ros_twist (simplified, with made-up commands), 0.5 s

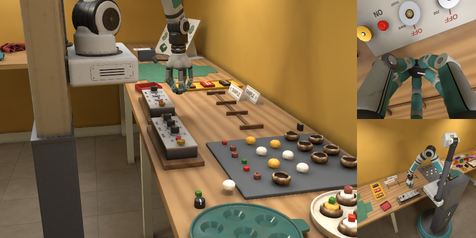R 389 260 107, 0 -1 -100, 98 20 0, 20, tips 0 -18 147, 17 -6 146, 11 15 146, -10 15 146, -17 -5 146. Base. Camera -32 -1287 528, 25 91 -32, 96 -26 -1

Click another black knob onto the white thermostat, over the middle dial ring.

twist: {linear: {x: -0.122, y: 0.137, z: -0.002}, angular: {x: 0.00, y: -0.01, z: -1.42}}
gripper: {position: 0.005}
thumb: {thumb_x: 0.000, thumb_y: 0.000, thumb_z: 0.000}
index: {index_x: 0.000, index_y: 0.000, index_z: 0.000}
middle: {middle_x: 0.000, middle_y: 0.000, middle_z: 0.000}
ring: {ring_x: 0.000, ring_y: 0.000, ring_z: 0.000}
little: {little_x: 0.000, little_y: 0.000, little_z: 0.000}
cmd_vel: {linear: {x: 0.000, y: 0.000}, angular: {z: 0.000}}
